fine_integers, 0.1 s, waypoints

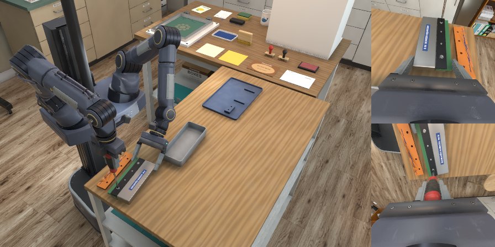R 534 -236 174, -1 0 -100, 98 19 -1, 29. L 503 -81 24, 26 -78 -58, -95 -32 0, 96. Camera 1221 -571 996, -53 53 -66, 71 71 1
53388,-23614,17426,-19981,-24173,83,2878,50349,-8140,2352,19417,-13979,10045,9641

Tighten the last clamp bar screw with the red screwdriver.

53339,-23678,17127,-24036,-20113,137,25,50330,-8102,2398,19342,-13924,10206,8729
